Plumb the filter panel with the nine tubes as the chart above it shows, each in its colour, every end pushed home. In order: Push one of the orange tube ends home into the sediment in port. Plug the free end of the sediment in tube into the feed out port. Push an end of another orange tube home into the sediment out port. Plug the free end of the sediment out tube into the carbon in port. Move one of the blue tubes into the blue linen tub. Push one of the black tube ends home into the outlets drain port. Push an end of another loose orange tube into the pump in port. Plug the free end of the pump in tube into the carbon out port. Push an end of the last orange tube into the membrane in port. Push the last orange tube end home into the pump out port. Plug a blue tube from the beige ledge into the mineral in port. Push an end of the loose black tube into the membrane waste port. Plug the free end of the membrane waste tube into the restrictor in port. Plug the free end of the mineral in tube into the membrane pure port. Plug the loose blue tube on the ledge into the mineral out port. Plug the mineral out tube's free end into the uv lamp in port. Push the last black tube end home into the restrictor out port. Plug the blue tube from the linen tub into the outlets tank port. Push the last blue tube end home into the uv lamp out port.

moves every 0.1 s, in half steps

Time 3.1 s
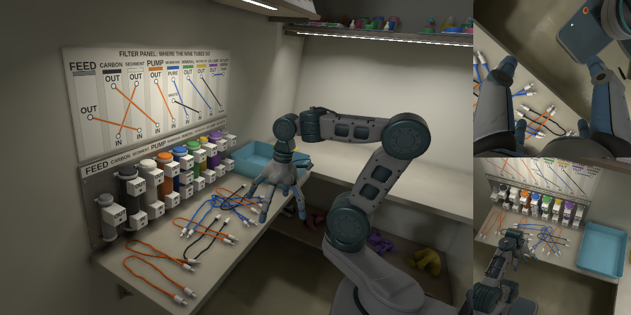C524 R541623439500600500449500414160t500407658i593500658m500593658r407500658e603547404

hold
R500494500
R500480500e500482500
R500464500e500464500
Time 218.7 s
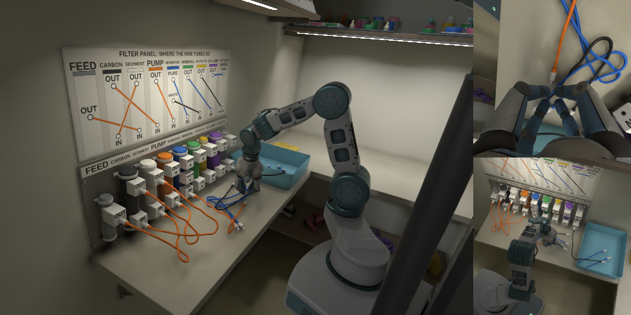C524 R522640491504597523442483580018t500482658i518500657m500519658r482500657e571537446

R496500482501540498500
R497500488501528498500e490508500
R499500494500514500500e499506502
hold
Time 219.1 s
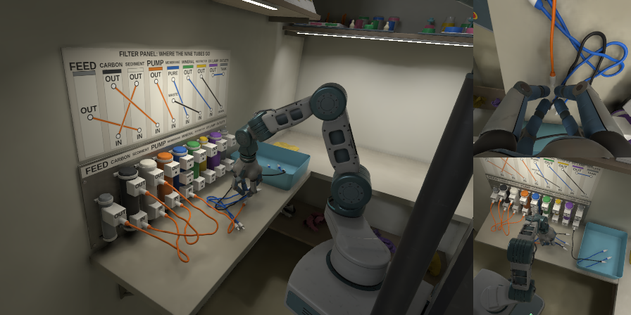C524 R522640489508597523457483589018t500482658i519500657m500519658r481500657e569538446

R498500499500500500500
hold
hold
hold
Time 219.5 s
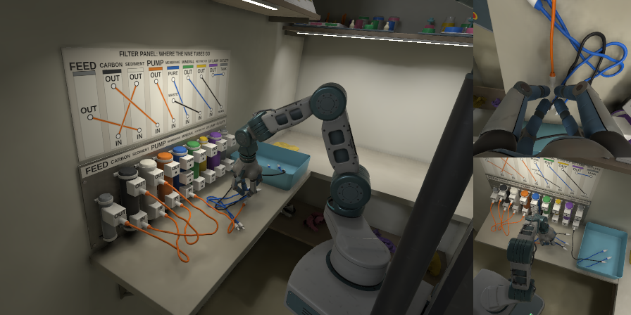C524 R522640489508597523457483589018t500482658i519500657m500519658r481500657e569538445

hold
R498510499507500498500t500498500i502500500m500502500r498500500
R498520496514500495500
R496532492521500493500
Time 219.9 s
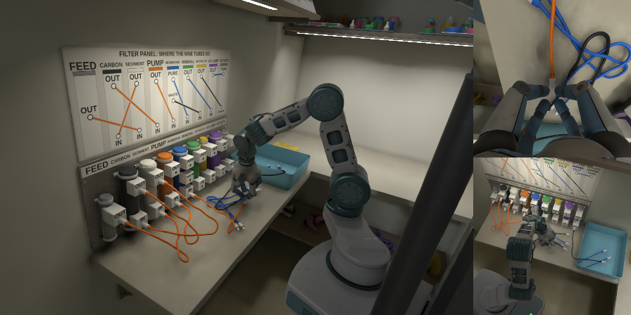C524 R522643489511595529457478587021t500480658i520500657m500520658r480500657e566538445

R497538490523500493500
R498538493518500494500
R498534496511500496500
R500524500
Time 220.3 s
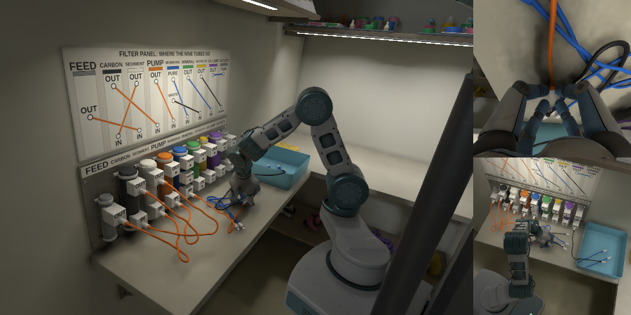C524 R521651488514591539456470585022t500480658i520500657m500521658r480500657e558541442

R500512500503500500500
R501506498
Rt500499500
hold
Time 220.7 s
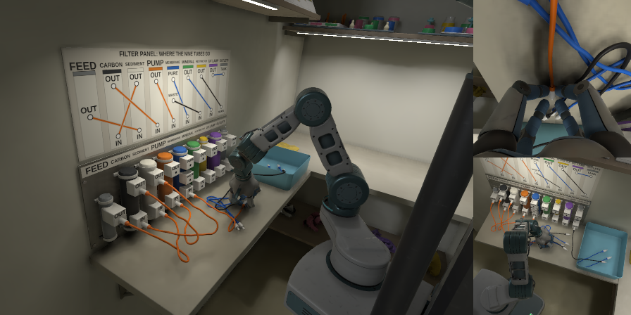C524 R521651488514590540456469584021t500480657i520500657m500521658r480500657e557542442

Rt500506497i491500496m500490495r510500495
R500504500t500520489i470500482m500469481r531500481
Rt500531478i455500463m500455462r545500463
Rt500533475i453500457m500460462r540500462
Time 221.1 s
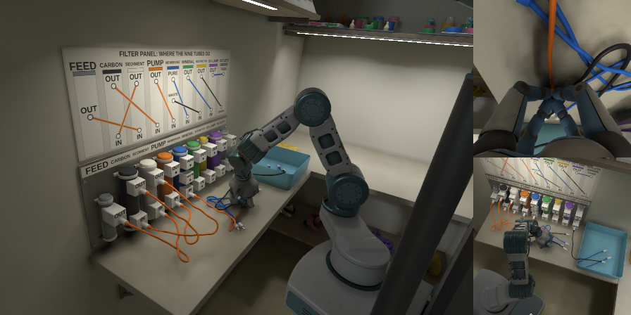C524 R521652487514590540455470584004t500485654i514500655m500508652r492500652e556542442

Rt500530477i457500459m500463464r537500464
Rt500530478r536500465
hold
hold
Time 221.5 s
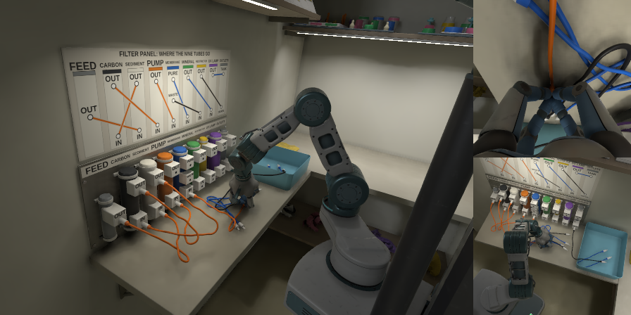C524 R521652487514590540456470584004t500485654i514500654m500508652r492500651e556542442

hold
hold
hold
hold
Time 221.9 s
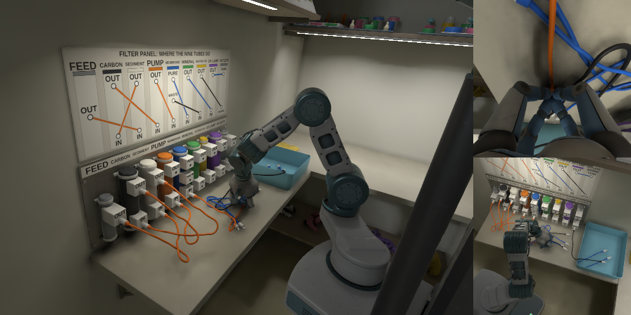C524 R521652487514590540456470584004t500485654i514500654m500508652r492500651e556542442

hold
hold
hold
hold
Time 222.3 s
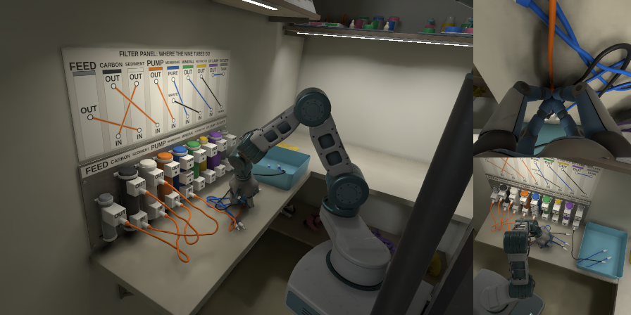C524 R521652487514590540456470584004t500485654i514500654m500508652r492500651e556542442

hold
hold
hold
hold
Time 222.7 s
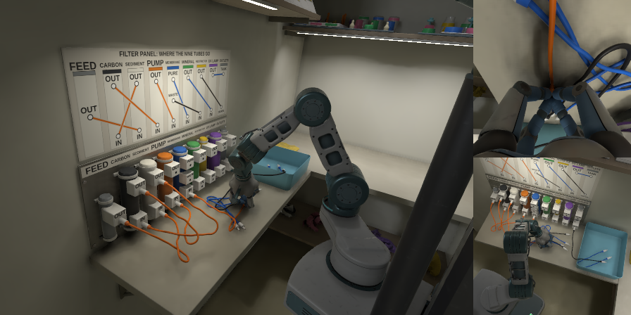C524 R521652487514590540456470584004t500485654i514500654m500508652r492500651e556542442

hold
hold
hold
R502498501
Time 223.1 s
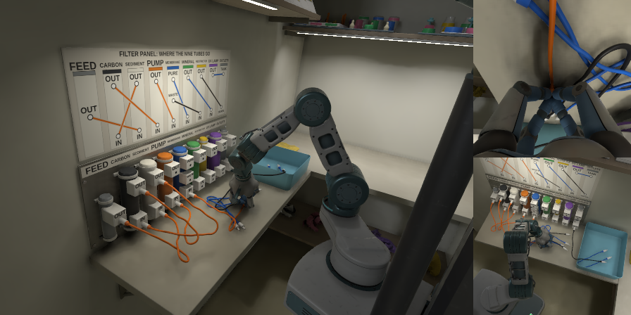C524 R521652487514591540455470584004t500485654i514500654m500508652r492500651e557542442

R500490500
R497472498498496499500t500528479i459500463m500465468r534500468
R491456493497492500500t500524484i464500471m500470475r529500476
R473442479494478501500t500519489i470500479m500476483r523500483
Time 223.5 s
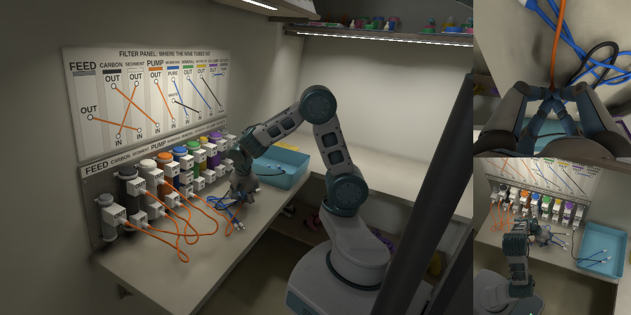C524 R520645486512591539452471583004t500485654i514500655m500508652r492500652e560540441

R454436464491464498500t500518490i472500481m500478485r521500485
R435434450490450497500t500521487i468500476m500474480r525500480
R423438443490440500500t500525483i464500470m500469474r530500475
R420438440492434501500t500528480i460500465m500465469r534500470
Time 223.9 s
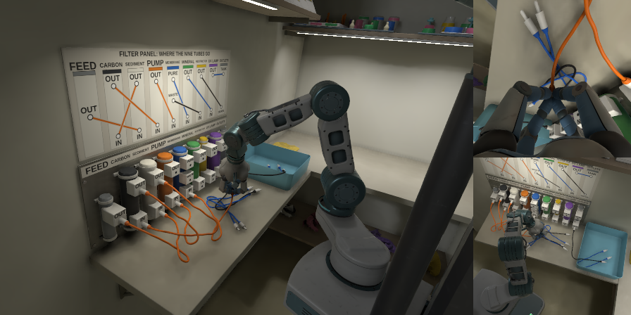C524 R505631475498594535423476560004t500485655i514500655m500509652r492500652e565536437

R421438439493434502500t500530477i457500459m500462463r537500464
R419440437496434502500m500463464
R418440439499434504500r536500465
R420440440502436504500
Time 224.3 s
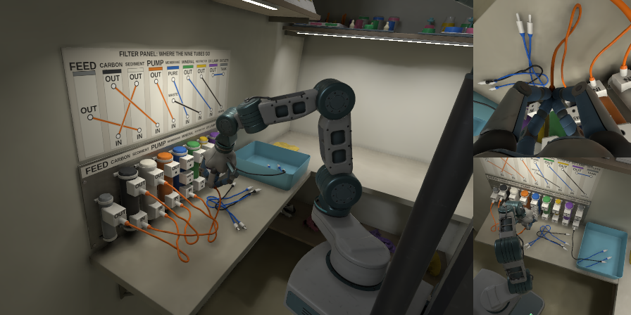C524 R487618462481594528405475517004t500485654i514500655m500508652r492500652e567534435

R421440441505436506500
R424446448507442508500
R431454459508452506500
R444470477505468504500
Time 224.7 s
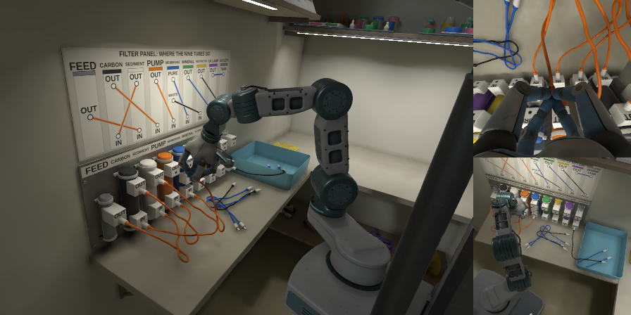C524 R472607452467592522407472478004t500485654i514500655m500508652r492500652e564534433

R458484495503482502500
R472494506
R482498506
R491500505499500502500
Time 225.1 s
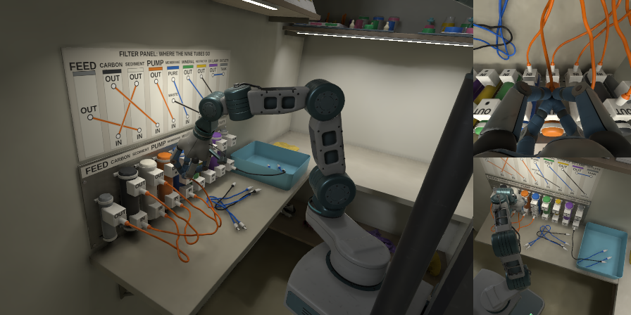C524 R466606452466591521408472473004t500485654i514500655m500508652r492500652e559535432

R496498505
hold
R500500500
hold
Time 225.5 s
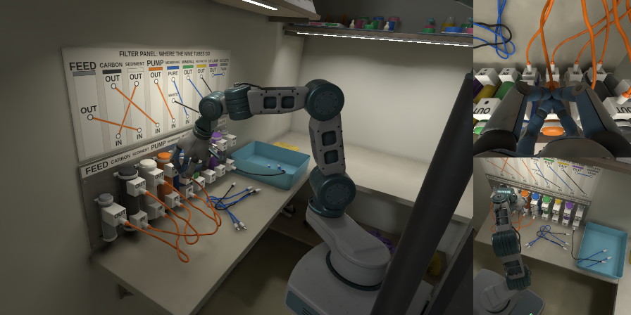C524 R466606453465591521408471473004t500485654i514500655m500508652r492500652e559535433

hold
R500500500
hold
hold
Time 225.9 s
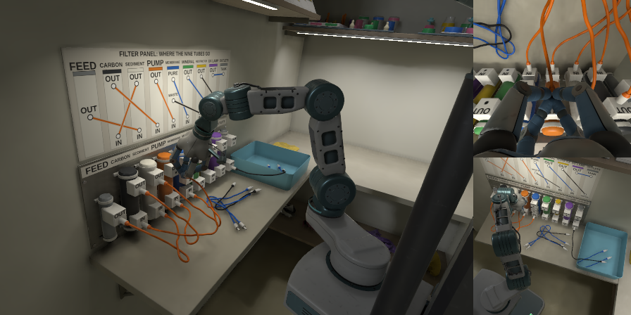C524 R466606453465591521408471473004t500485654i514500655m500508652r492500652e559535433

hold
hold
hold
R499500502500498497500
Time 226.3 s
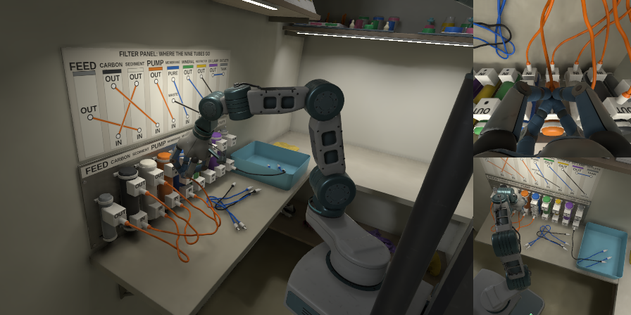C524 R466606453465591521408471473004t500485654i514500655m500508652r492500652e559535433

R496498502500496497500
R492498504498494496500
R489498504498494496500
R488500506
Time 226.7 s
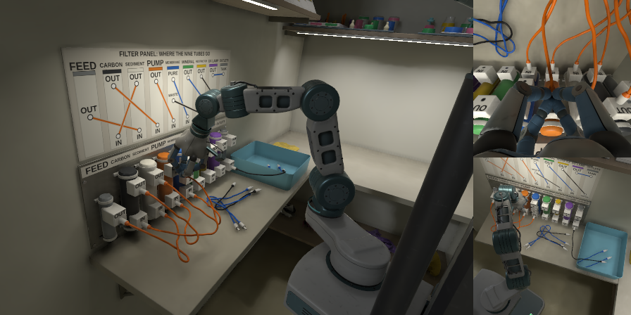C524 R464606454467592519408473470004t500485654i514500655m500508652r492500652e556535433

R488498506498498499500
R491498505
R492498507t500527481i460500465m500466469r533500470
Rt500530477i457500459m500463464r536500465
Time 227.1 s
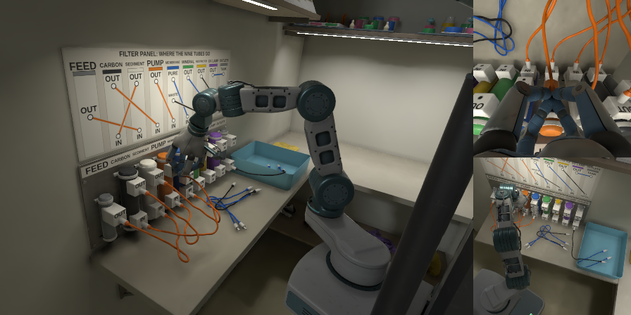C524 R463606454468593518408474469004t500485654i514500655m500508652r492500652e554536434

hold
hold
R495498504509500515500
R493498502516500528500
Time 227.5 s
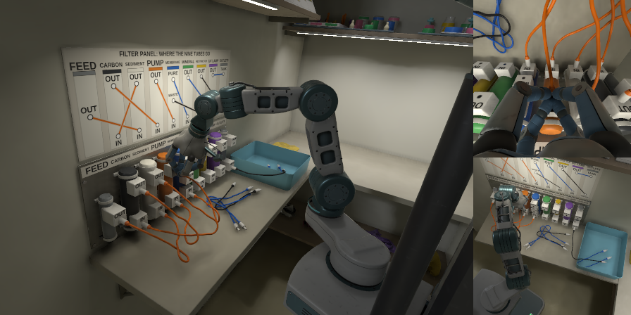C524 R462606455462590521410470468004t500485654i514500655m500508652r492500652e556536433

R499498502519500535500
R499496502519502535500
R498496503520502533500
R495498504520500533500
